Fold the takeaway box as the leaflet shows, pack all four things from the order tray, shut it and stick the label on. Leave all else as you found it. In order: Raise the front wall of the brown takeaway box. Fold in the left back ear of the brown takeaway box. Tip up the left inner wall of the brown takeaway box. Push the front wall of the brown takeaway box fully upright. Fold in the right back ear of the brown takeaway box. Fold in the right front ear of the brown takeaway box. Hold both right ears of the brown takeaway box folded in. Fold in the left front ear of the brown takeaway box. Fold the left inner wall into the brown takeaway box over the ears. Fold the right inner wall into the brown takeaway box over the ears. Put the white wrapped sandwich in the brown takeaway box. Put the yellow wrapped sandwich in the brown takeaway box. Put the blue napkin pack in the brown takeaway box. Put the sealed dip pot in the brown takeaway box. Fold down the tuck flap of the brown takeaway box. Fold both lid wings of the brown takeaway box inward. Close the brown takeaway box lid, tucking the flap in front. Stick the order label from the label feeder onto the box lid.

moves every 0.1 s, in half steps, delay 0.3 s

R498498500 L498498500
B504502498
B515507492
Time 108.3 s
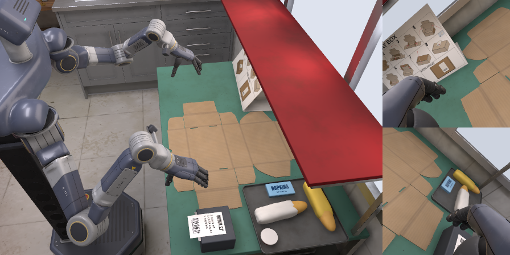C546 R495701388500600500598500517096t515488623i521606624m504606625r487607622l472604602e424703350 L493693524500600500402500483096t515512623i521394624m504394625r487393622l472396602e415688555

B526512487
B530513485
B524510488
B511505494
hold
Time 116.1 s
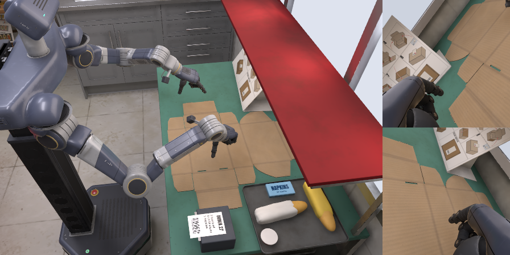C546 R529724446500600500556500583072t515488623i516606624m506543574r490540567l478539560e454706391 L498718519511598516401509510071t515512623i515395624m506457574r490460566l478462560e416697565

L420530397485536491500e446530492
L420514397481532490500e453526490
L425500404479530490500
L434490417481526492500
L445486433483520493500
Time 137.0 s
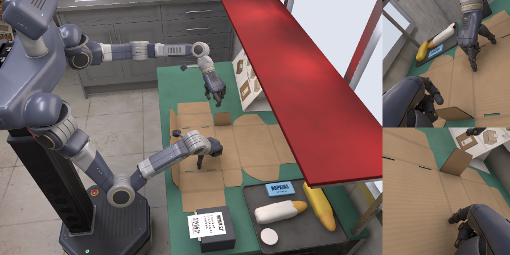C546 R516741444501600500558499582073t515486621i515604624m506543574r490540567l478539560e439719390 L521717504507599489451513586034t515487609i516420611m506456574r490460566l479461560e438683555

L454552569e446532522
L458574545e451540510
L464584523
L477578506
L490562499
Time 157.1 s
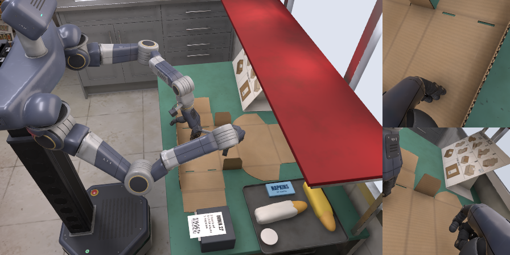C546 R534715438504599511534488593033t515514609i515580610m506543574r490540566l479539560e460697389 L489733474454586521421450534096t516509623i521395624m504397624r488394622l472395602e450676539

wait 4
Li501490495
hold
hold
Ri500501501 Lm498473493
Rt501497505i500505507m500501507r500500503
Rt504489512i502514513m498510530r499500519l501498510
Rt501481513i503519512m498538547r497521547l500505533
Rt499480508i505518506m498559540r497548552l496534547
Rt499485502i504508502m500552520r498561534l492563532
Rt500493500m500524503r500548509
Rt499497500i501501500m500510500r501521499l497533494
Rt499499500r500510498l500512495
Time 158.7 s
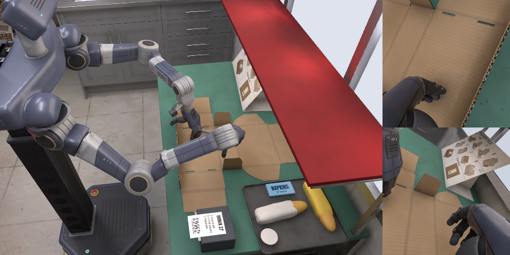C546 R534715438504599511534488593088t516493623i519604624m504588625r487570620l477556604e460697389 L489733474454586521421450534096t516508623i521395624m504397624r488394622l472395602e450676539

Rl500506497
Rt500502501i500497501m500499500r500500499l500501499
R489502493500502498500t500510501i500489501m500489500r500489500l500493504 Li501489495
R469502486502504496500t500512501i500489501m500488500r500488500l500492504
R440500475503508492500t500513501i500489500m500489500r500488500
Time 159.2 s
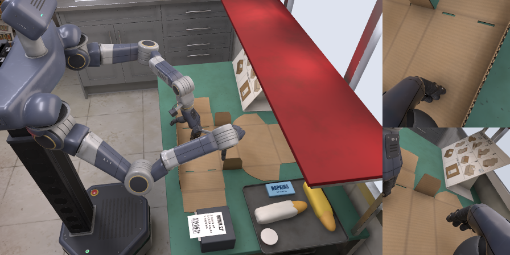C546 R534715438504599511534488593096t515488623i521605624m504606626r487606622l472604602e460697389 L489733474454586521421450534096t516508623i521395624m504397624r488394622l472395602e450676539

R412500465503510488500i500497500m500495500r500495500l501492504 Lm498473494
R395500458505512486500i500496500m500495500r500495500
R391500455505512486500t500502498i500497500m500495500
R391498457503512486500t500499500i500495500 Lm499474494
R391500457503512486500t500498500i500501500m500499500 Li501492496
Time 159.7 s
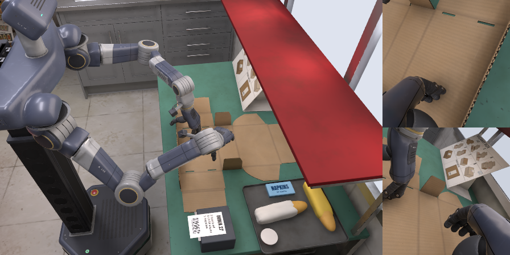C546 R522714433512599512538484591074t515504626i521591626m504593625r488592622l473593608e448710384 L489733474454586521421450534096t516508623i521394624m504396624r488394622l472395602e450676539

R405510462503512488500t500505500i500499500m500499500
R426522470503508492500t500517499i500494500m500496499
R459536481502500496500t501528497i500487499m500493499 Li501493497
R495548492500490500500t500496500i500501500m500501500
R528542502498476500500 Li500494497
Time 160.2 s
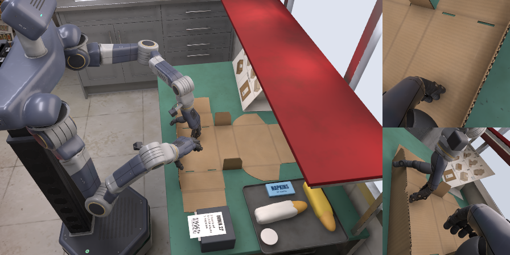C546 R493714422528595514546474585070t515504625i521589626m504588625r488589622l473591609e420728387 L489733474454586521421450534096t516508623i521392623m504396625r488394622l472395602e450676539

R553526514498460498500e551478458
R562512533498452498500 Li500495498
R558506553498450496500t499497499 Lt500502500i500496498
R540504573500456498500t498499499 Lt500504500i500496498m499473493
R519502584502466504500 Li500497499
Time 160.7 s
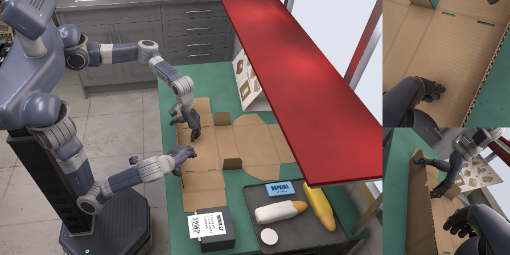C546 R493722421528594519530472591065t516507625i521587626m504588625r488589622l473591609e416729387 L489733474454587521420450534096t516508623i521391623m504396625r488394622l472395602e450676539

R495502584501478512500t498504500 Lt500502500i500498500
R476502578501492516500 Li500499500m500473493
R463502563501504516500t499504501 Lm500472492
R460500545501512514500t500505501 Li500499499
R474500524501510508500 L496528504505498512500i500499500
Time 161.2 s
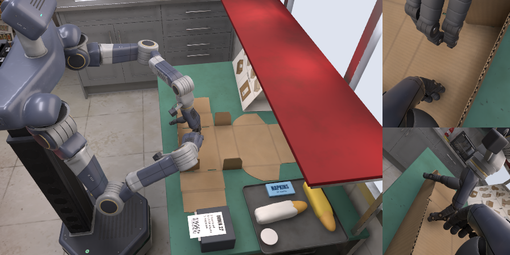C546 R500723440517595527497473596071t515502624i521588626m504588625r488589622l473591609e433721384 L489733474454587520420450535096t515512623i521391623m504397625r488394622l472395602e450676540

R494500506 L496528504503496510500i500501500
R519498485500496496500t502502500 L496530502503490510500t499498501m500472492
R539494469501488490500 L496530500503482508500i499502501
R544484457501488488500t502500500 L494530500503480508500i499502501
R540472453499494486500t501502500m500498500r500498500l500498501 L494530502503480508500t500497501m500471492
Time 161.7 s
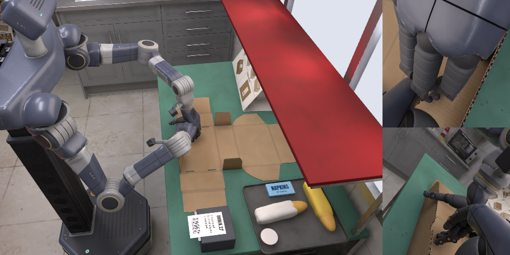C546 R492723450509596527505472596066t513506625i521588626m504588625r488589622l473591609e431724388 L489733474454587519420451533096t516513623i522391623m504397625r488394622l472395602e450676540

R544464455495500488500t501509500i500492500m500490500r500490500l500488501 Li498501500
R555460462491500489500t500511500i500490500m500488500r500488500l500487501 L495528508503500512500t501498501
R578470472485498493500t500510500i500490500m500488500r500488500l500490499 L495528510503512512500m499470492e503504492
R600488480478498494500t500503500m500495500r500495500l500499499 L497528512503520512500e502502494
R612498485476498494500t500502500i500495500m500497500r500496500l500498500 L497528514503520512500m499470491
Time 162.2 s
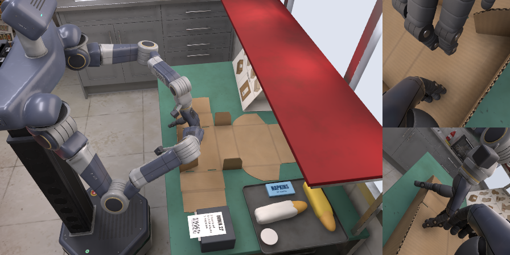C546 R502717439518595527495474596061t515510625i521586626m504585625r488586622l473587610e438718384 L489733472455588512414453522096t514512623i522394624m505397625r488394622l472395602e450677540

R613500487476498496500t500502499i500497499 L497528514503514510500
R595502489478498496500t499500500i500498500r500499500l500499500 L497528512503508510500i500503501
R567502491484500497500t500504499i500496499m500498499l500499500 Li500505501
R537502495490500497500t500499500i501500500m500499500l500501500 L495528508t498500500i500506502
R514502499496500498500t500501500l500499500 Li500507502m498469491
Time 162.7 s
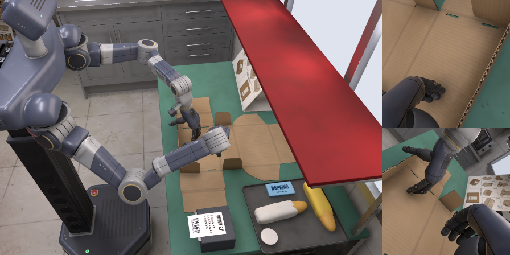C546 R528712432522597510492492599040t515519624i521574626m504574625r488574622l473576609e457698383 L489733474457588518418453533096t516511623i520393623m504397625r488394622l472395602e450676541

Ri500501500 Li500510503
R502502500m500501500 L495528508505502512500m498469490
Li500504501
Lt498499500i500494499m497469490
Rt500501500m500498500r500498500l500499500 Li500492498m497469491
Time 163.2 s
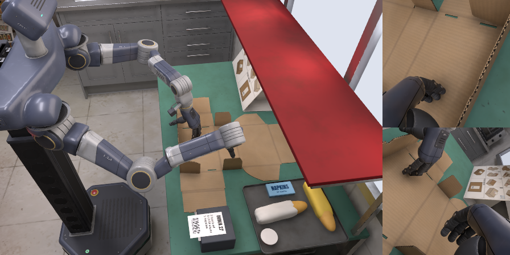C546 R537712431524597502491500600038t515521624i521573625m504573625r488574622l473576609e463690386 L489733474457588518418453534096t516512623i521397625m505397625r488394622l472395602e449676541

R502512500t500504500i500499500m500499500l500498500 Li501492498m497470492
R502526498t500501500i500501500r500498500l500499500e494508494 Li501492497
R502544494t500504500i500496500m500495500r500495500l500495500e491514493 Li501492497
R502556494t500504500r500495500e488522497 Li501492497m497471493
R502556496m500495500r500495500l500495500 Li501492497m497472493
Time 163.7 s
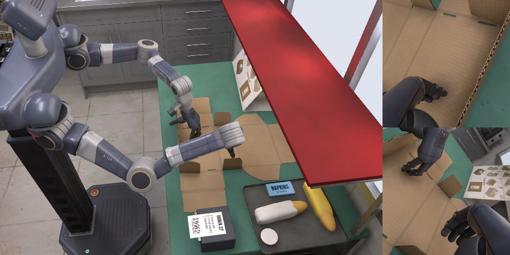C546 R537713431524597502491500600036t515522624i521573625m504572625r488573622l473574609e463690386 L489733474457588519419452535096t514512623i521399626m504396623r488394622l472395602e450676541

R502548500t500504500i500496500m500495500r500495500l500495500 Lt500499500i501491497
R504532502t500504500i500496500m500495500r500495500l500495500 Li501491497
R502520504m500495500r500495500l500495500 Lt501500500i501490497m497473494
Rt500504500i500496500m500495500r500495500l500495500 Lt501500500
R502504502t500504500i500496500m500495500r500495500l500495500 Lt501499500i500490496m497474494
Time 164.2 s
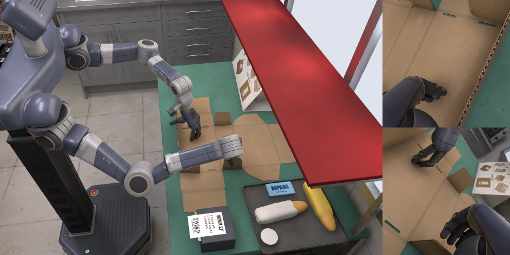C546 R537726430524597502492500600025t515527624i521568625m504566625r488566622l472568609e460695386 L489733474457588519419453535096t514512623i521397625m504396624r488394622l472395602e450676541

R504502502i500496500m500495500r500495500l500494500
Rt500504500i500496500m500495500r500495500l500494500
Rt499504500i500496500m500495500r500495500l500494500 Lt500499500m497475494
Rt499504500i500496500m500495500r500494500l500495500 Lt499498500m497475495
Rt500505500i500496500m500495500 Lt499497501i501491496
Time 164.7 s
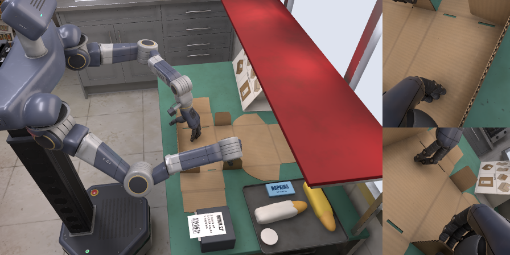C546 R537728430524597502492500600012t516533624i521562625m504558625r488558622l472560609e460696386 L489733474457588519419453535096t516511623i521395624m504395624r488394622l472395602e450676541

Rt500505500i500496500 Lt499497501m497476495
Rt500500499i500496501m500499500
Rt500500499i500495500m500500499 Li501494497
R500502500500500498500t500505499m500498499l501498500 Li500496498
R492500499500500494500t502518495i500494497m500495498r500498499l501496500 Lt500499500i500499500
